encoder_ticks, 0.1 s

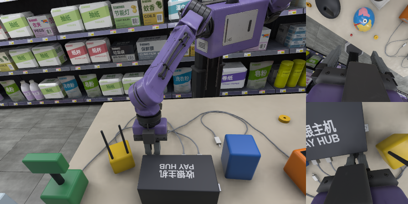R joints 115 24 -45 57 60 -64 -19, 530 -654 47, 18 -9 -98, -43 -91 0, 15. L joints 137 -8 33 44 22 -117 68, 574 35 324, 0 0 -100, 0 -100 0, 94. Torso joints 739. Base. Camera 858 -722 478, -80 22 -57, 34 93 -12
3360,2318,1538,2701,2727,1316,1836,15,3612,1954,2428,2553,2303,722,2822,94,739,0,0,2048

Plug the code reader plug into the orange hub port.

3362,2315,1538,2707,2727,1319,1835,0,3611,1954,2428,2553,2302,722,2821,94,739,0,0,2048
